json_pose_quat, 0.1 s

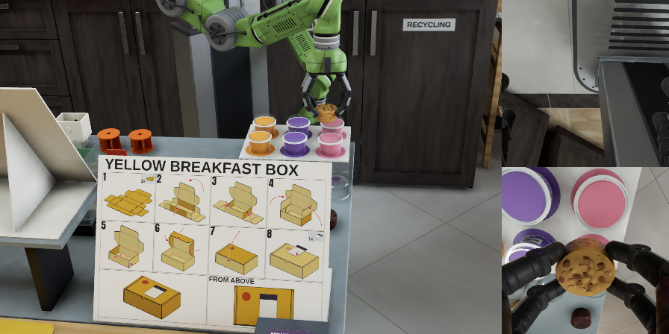R 490 -81 936, 8 -6 -99, 59 81 -1, 33, tips 19 -24 146, 18 25 146, -18 26 146, -18 -26 146. L 77 189 598, -25 0 -97, 0 -100 0, 126, tips 18 74 147, 18 -74 147, -18 -74 147, -18 74 147. Base. Camera 1596 -1004 1604, -73 47 -50, 56 83 -5
{"right": {"position": [0.490, -0.081, 0.936], "rotation": [0.046, 0.311, 0.949, -0.019], "gripper": 0.033, "thumb": [0.019, -0.024, 0.146], "index": [0.018, 0.025, 0.146], "middle": [-0.018, 0.026, 0.146], "ring": [-0.018, -0.026, 0.146]}, "left": {"position": [0.077, 0.189, 0.598], "rotation": [0.000, 0.992, 0.002, -0.127], "gripper": 0.126, "thumb": [0.018, 0.074, 0.147], "index": [0.018, -0.074, 0.147], "middle": [-0.018, -0.074, 0.147], "ring": [-0.018, 0.074, 0.147]}, "base": [0.000, 0.000, 0.000]}

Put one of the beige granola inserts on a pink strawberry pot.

{"right": {"position": [0.471, -0.050, 0.928], "rotation": [0.041, 0.357, 0.933, -0.018], "gripper": 0.018, "thumb": [0.018, -0.015, 0.143], "index": [0.018, 0.011, 0.142], "middle": [-0.018, 0.011, 0.141], "ring": [-0.018, -0.011, 0.141]}}
